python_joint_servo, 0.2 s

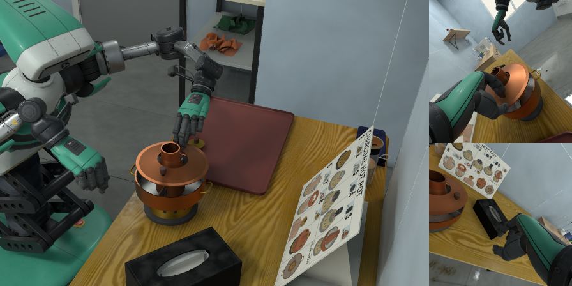R joints 118 69 -58 117 79 -88 42, 563 -245 223, 11 4 -99, 99 8 11, 11, tips 15 28 124, 15 66 125, 6 43 74, -10 41 66, -21 39 60. L joints 128 51 -89 93 135 -56 -44, 603 72 178, 7 -33 -94, -20 92 -34, 29, tips 15 -25 124, 24 -68 125, 6 -69 125, -10 -43 56, -22 -42 51. Torso joints 56. Base. Camera 1221 -914 1017, -38 72 -59, 87 50 5
right.servo_j([2.060, 1.203, -1.014, 2.048, 1.376, -1.535, 0.730])
right.gripper.move(0.011)
right.move_thumb(0.015, 0.028, 0.124)
right.move_index(0.015, 0.066, 0.125)
right.move_middle(0.006, 0.043, 0.074)
right.move_ring(-0.010, 0.041, 0.066)
right.move_little(-0.021, 0.039, 0.060)
left.servo_j([2.236, 0.898, -1.552, 1.621, 2.359, -0.972, -0.760])
left.gripper.move(0.029)
left.move_thumb(0.015, -0.025, 0.124)
left.move_index(0.024, -0.068, 0.125)
left.move_middle(0.006, -0.069, 0.125)
left.move_ring(-0.010, -0.043, 0.056)
left.move_little(-0.022, -0.042, 0.051)
torso.move(0.056)
base.move(0.000, 0.000, 0.000)

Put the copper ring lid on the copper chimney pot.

right.move_index(0.015, 0.065, 0.125)
right.move_middle(0.006, 0.044, 0.073)
right.move_ring(-0.010, 0.040, 0.065)
left.servo_j([2.222, 0.903, -1.554, 1.636, 2.351, -0.957, -0.762])
left.gripper.move(0.014)
left.move_thumb(0.016, -0.036, 0.122)
left.move_index(0.023, -0.062, 0.123)
left.move_middle(0.006, -0.064, 0.123)
left.move_little(-0.021, -0.041, 0.051)
